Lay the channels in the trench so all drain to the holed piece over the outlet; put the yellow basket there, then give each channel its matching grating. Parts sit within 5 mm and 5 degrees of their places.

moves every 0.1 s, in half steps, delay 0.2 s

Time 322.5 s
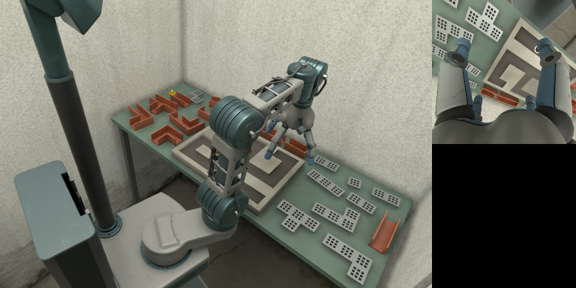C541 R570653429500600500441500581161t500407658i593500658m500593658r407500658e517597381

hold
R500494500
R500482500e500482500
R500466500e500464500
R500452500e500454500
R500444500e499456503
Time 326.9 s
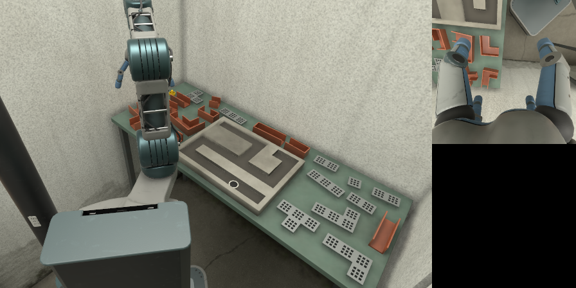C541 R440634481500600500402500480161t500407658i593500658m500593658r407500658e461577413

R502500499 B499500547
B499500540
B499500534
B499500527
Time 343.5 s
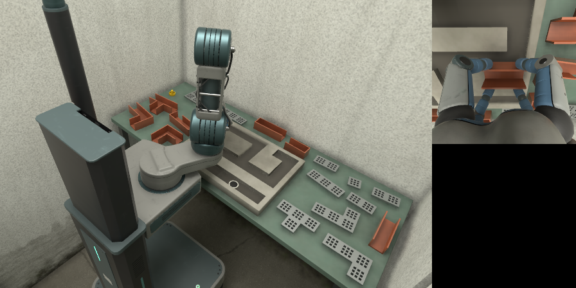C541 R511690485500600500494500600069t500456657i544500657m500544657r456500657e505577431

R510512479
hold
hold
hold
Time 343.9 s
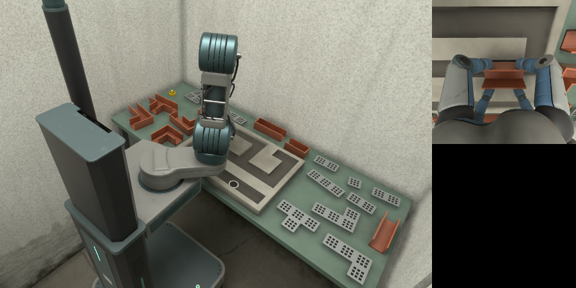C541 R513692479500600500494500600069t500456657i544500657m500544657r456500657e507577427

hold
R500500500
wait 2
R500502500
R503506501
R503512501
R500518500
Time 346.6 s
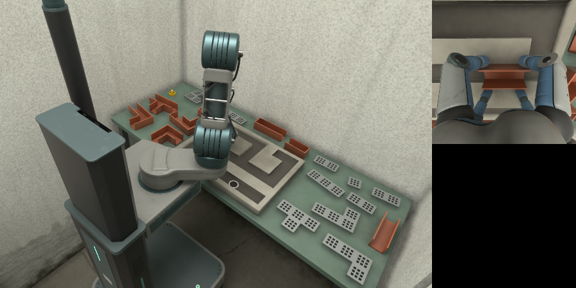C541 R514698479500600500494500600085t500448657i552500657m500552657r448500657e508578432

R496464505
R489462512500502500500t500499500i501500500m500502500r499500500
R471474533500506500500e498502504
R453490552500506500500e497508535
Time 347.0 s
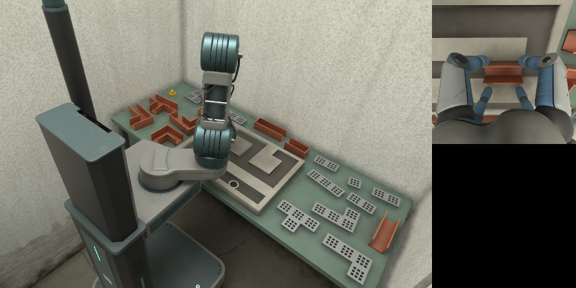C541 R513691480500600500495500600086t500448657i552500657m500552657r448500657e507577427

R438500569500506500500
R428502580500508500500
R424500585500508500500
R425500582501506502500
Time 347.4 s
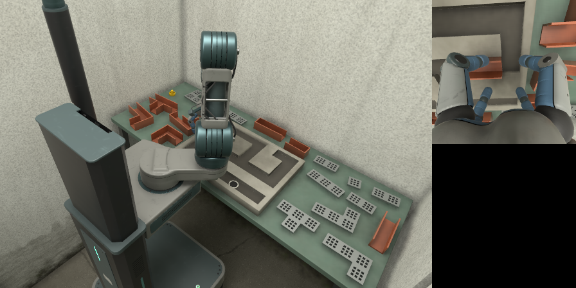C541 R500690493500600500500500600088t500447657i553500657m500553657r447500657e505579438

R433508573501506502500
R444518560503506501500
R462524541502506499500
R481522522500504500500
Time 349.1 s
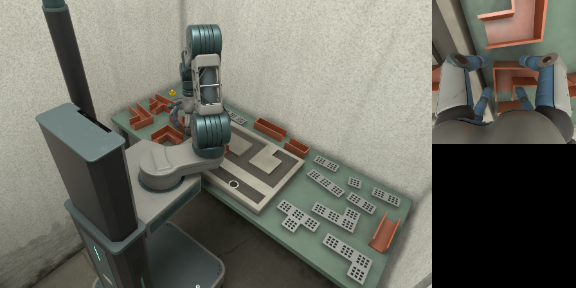C541 R483702512500600500507500600088t500447657i553500657m500553657r447500657e497585463

R500502500t500510500m500490500r510500500
Rt500505500i495500500m500495500r505500500
Rt500505500i495500500m500495500r505500500
R500500500i495500500m500501500
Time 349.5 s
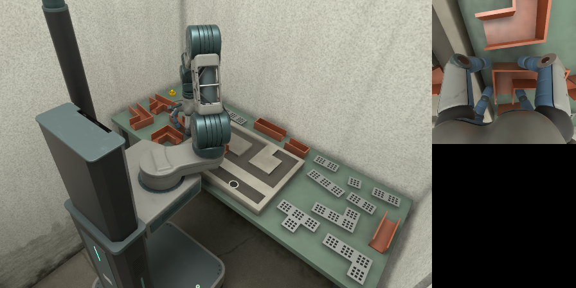C541 R484703512500600500507500600074t500455657i549500657m500547658r454500657e496586463

Rt500501500i498500500m500497500
Rt500506498i489500497m500487497r512500497
Rt500513496i479500493m500476493r522500493
R500498500500502500500t500514496i477500493m500475492r524500493
R500486500t500510497i480500494m500476493r521500494
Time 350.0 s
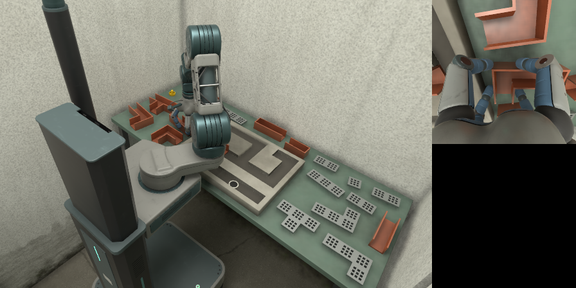C541 R484703512500600500507500600067t500460656i543500657m500545657r457500657e496586464

R501472497500504500500t500507498i484500496m500479494r517500495
R500448486500516500500t500504499i488500497m500482495r513500496
R499430472500530500500t500502499i491501498m500485496r510501497
R499430455500548500500t500501500i493501499m500487497r508501498
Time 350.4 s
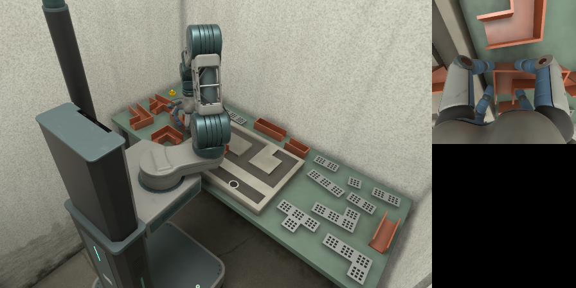C541 R484697511500600500512500599066t500461656i542500656m500546657r459500657e497583459

R501444442500562500500t500501500i494501498m500488497r507501498
R500466433500568500500t500502500i492501498m500486497r509501498
R499486429500570500500i491501498r509501498
R499498429500570500500i491501498r509501498
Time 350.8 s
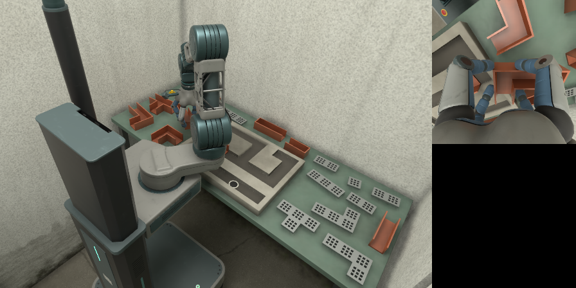C541 R483685499500600500552500586068t500460656i542500657m500547657r458500657e501579443

R499500429498570501500i492502498r509502498
R499500429498570501500i493502499m500487497r508502498
R497500430500570500500t500501500i494502499r507502499e508500435
R499498436500566500500i494502499m500488498r506502499e503500438
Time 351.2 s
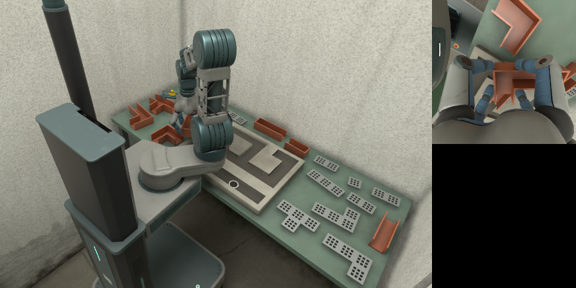C541 R483685484500600500587500549068t500461656i542500657m500547658r458500657e505577430

R499498443500558500500i495502499m500489498r506502499
R498500468498538501500t500501500i496502499r505502499
R499504484498520501500t500499500i496502499m500490498r505502499
R500502493500508500500i497503499r504503499
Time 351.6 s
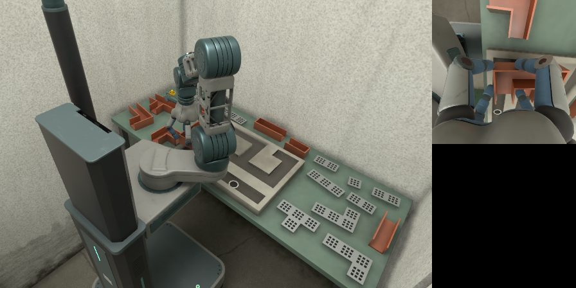C541 R483686473500600500599500510068t500460656i543500657m500547658r458500657e506577420

Rt500499500i497503499m500491498r504503499
Rt500502499i494500498m500489497r507500498
Rt500505498i490500497m500485496r511500497
Rt500506499i488500497m500483496r512500497
Rt500506499i487500497m500481495r514500496
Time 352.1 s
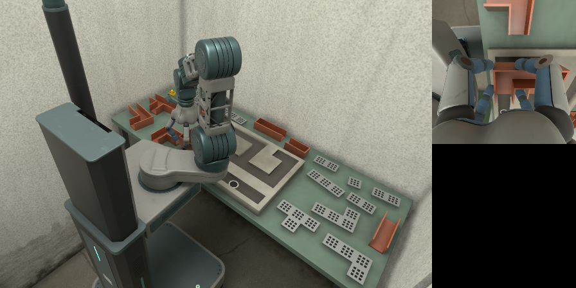C541 R483686472500600500600500507068t500460656i543500657m500547658r458500657e506577419

Ri487500497
Rt500503499i489500497m500483496r511500497
Rt500501500i493500498m500487497r508500498
R499500498502500499500t500499500i496500499m500490498r505500499
R496502498502498496500i497500499m500491498r504500499
R496506498502496496500
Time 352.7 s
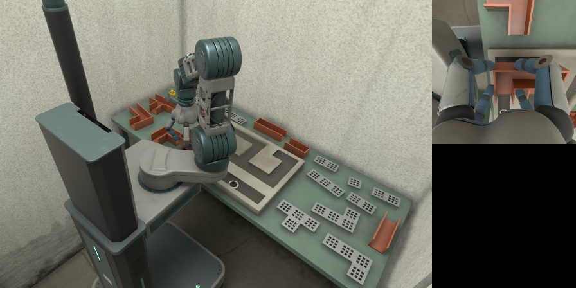C541 R483686472500600500600500507067t500461656i542500656m500547658r459500656e506577419

R497512499t500502499i492500498m500487497r508500498
R500516500t500505499i488500497m500482496r512500497
R500518500t500506499i487501497m500481495r514501496
R500522500m500480495
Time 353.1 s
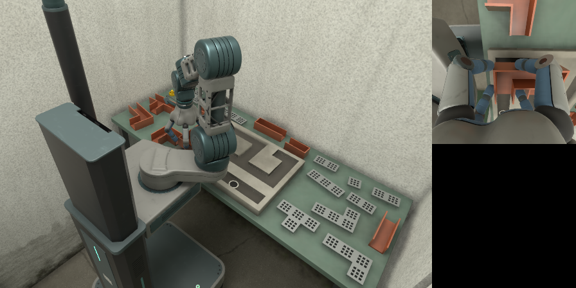C541 R482688472502600501600498508068t500461656i542500656m500547658r458500657e505577421

R500524500t500503499i489501497m500483496r511501497e484504513
R500526500t500501500i493501498m500486497r508501498e483506514
R499524498t500499500i495501499m500489498r505501499
R500520500i496501499m500490498r504501499
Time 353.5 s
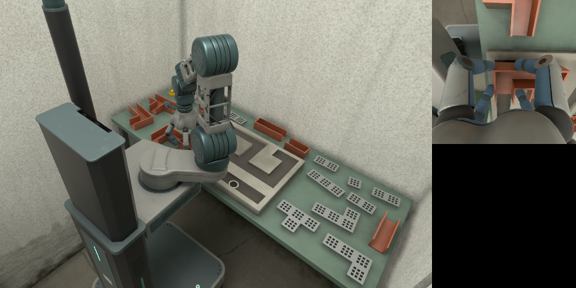C541 R482693472502600501600498508067t500461656i542500656m500547658r459500656e502578425

R500514500t500499500i497501499m500491498r504501499
R500510500t500501500i494501499m500488498r507501499
R500506500t500504500i491500498m500485497r510500498
Rt500505499i489500497m500483496r512500497
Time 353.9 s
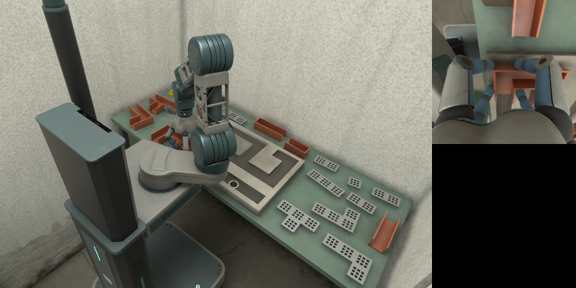C541 R482697472502600501600498508069t500460656i543500657m500547658r458500657e501579428

Rt500503499i490500497m500484496r510500497
R500500500t500500499i494500499m500488498r506500499
Rt500498500i497500499m500491498r503500499
Rt500498501i499500500m500493499r502500500
Rt500501500i495500499m500489497r506500498
Rt500505499i490500498m500484496r511500497
Rt500491501i508500501m500502500r491500501
Rt500485502i513500501m500506500r486500501
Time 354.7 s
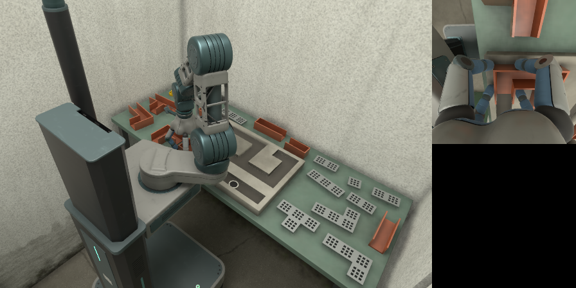C541 R482698472502600501600498508068t500461656i542500657m500547658r459500657e501579428

Rt500485502i514500501m500507500r484500501
Rt500494500i507500500r493500500
Rt500500499i501500500m500502500r499500500
R500488500i498500500m500499500r502500500
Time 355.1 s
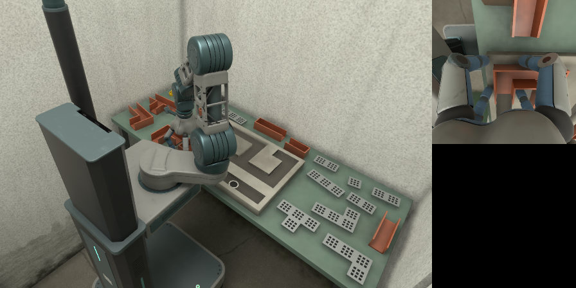C541 R482698472502600501600498508089t500446658i555500658m500553658r445500658e501579428

R500474500t500501500m500499500r502500500
R497462507
R488462518t500499500i500500499m500501500
R471474543498502501500t500499500i501500500
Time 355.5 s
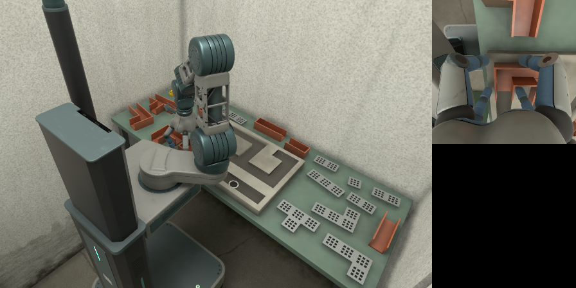C541 R482693472502600501600498508087t500447657i553500658m500553658r447500658e503578424

R452490569i501500500
R436500592498502501500
R427504600
R431510595
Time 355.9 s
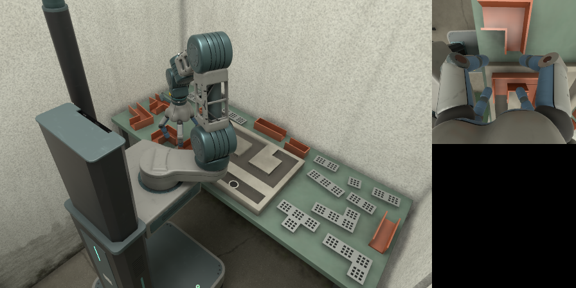C541 R473690486501600500600499507088t500447657i554500657m500554658r447500658e499580436

R441516581501500502500
R463522553
R480524528501502502500
R494516509
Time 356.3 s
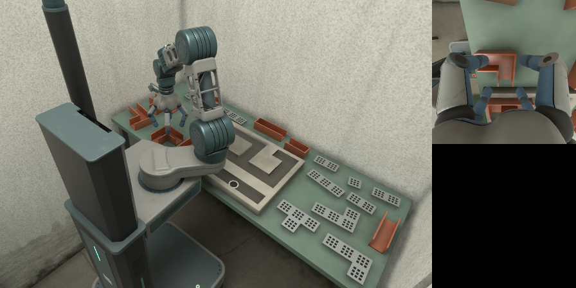C541 R461693502501600499600499507088t500447657i554500657m500554658r447500658e490584453

hold
hold
R500498500
hold
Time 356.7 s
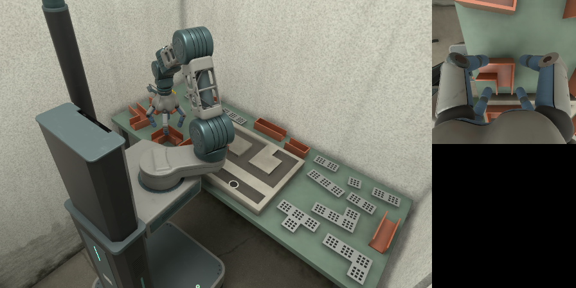C541 R460695504501600500600500506088t500447657i554500657m500554658r447500658e489585455

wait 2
R500504500501498502500
R500508500
R502518499
R500526500
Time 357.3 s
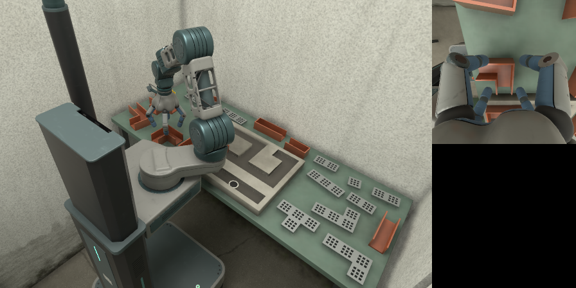C541 R460696504500600500600500507088t500447657i554500657m500554658r447500658e489585456

R500530500
R500528500
R502518499
R500508500t500506500i494500500m500494500r506500500
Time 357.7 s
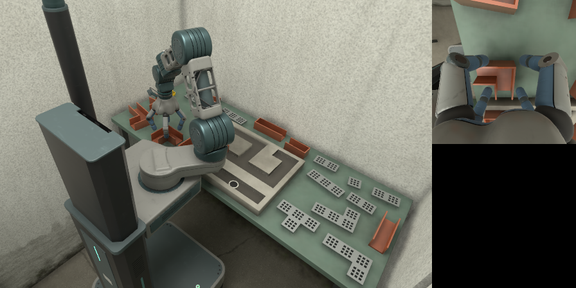C541 R460701504500600500600500507088t500447657i554500657m500554658r447500658e487587458

R500502500t500502500i497500500m500496500r504500500
Rt500509499i486500498m500486498r514500498
Rt500505500i495500500m500495500r505500500
Rt500504500i496500500m500495500r500500501
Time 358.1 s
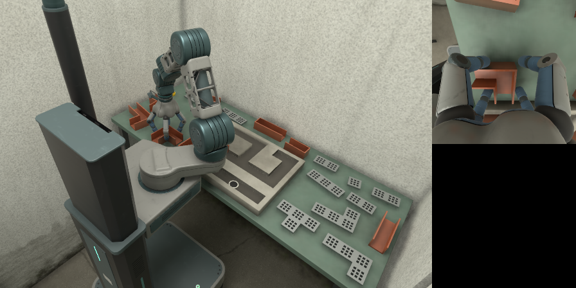C541 R460703504500600500600500507081t500450657i550500657m500550658r451500658e487588459

Rt500503500i495500500m500493499r507500499
Rt500511497i483500495m500480494r520500494
Rt500519495i473500491m500470490r532500489
R500498500t500519494i473500490m500470489r533500488
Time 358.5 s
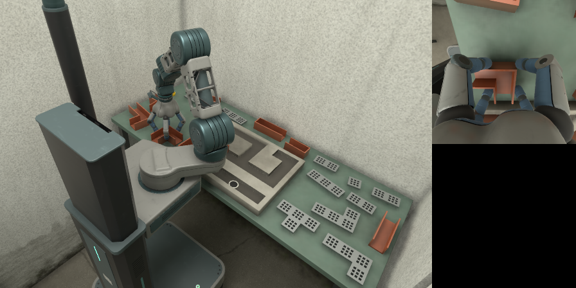C541 R460703504500600500600500507072t500454657i542500657m500545657r455500658e487588459

R503488501t500516495i477500491m500473490r531500489
R506472498500504500500t500511497i482500494m499478493r527500491
R521448496500512500500t500507498i488500496m499484495r523500493
R543430493500522500500t500505499i491500497m499487496r521500494
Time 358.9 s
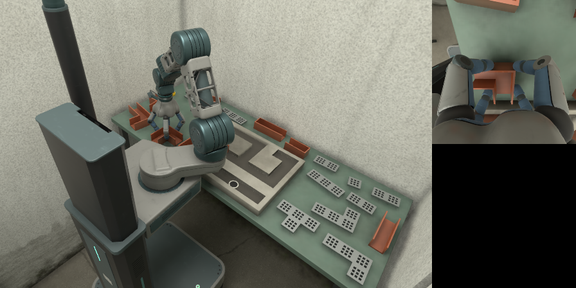C541 R460701504500600500600500507062t500459656i538500656m500540656r454500658e488587457

R573432488500534500500t500504499i493500498m498489497r519500495
R596444483500544500500m498489497
R611468480498548501500m498489497
R616488480498550501500i492500498m497488497r520500495
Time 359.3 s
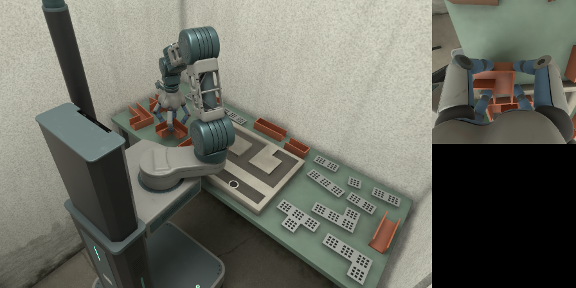C541 R471688502500600501599501487063t500459656i538500656m500541656r453500658e498581445

R616498480499550498500t500505499m497488497
R614498481499550498500m497488497
R616500480499550498500m496488496
R617500481499550498500m496488496
